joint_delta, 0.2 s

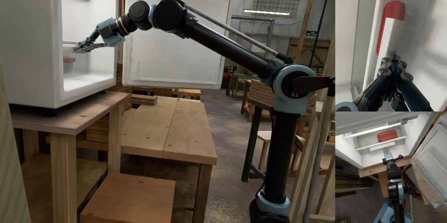R joints -36 3 67 15 31 72, 845 465 1357, 61 61 -51, -36 -36 -86, 0. Camera -16 763 1371, 74 -63 -25, -63 -77 9

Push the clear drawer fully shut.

R503479500507496491540
